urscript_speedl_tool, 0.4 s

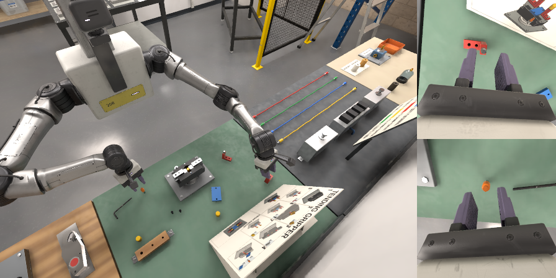R -306 786 334, 23 95 -20, -66 0 -76, 34. L 257 772 383, 29 92 -28, -69 0 -72, 32. Base. Camera 868, 0 81 59, 100 0 0

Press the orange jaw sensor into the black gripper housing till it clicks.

speedl(in_tool([0.000, 0.000, 0.000, 0.00, 0.00, 0.00]), a=5) # right
rq_move(163) # right
speedl(in_tool([0.000, -0.006, 0.009, 0.01, 0.01, -0.03]), a=5) # left
rq_move(169) # left
set_base([0.000, 0.000, 0.000])
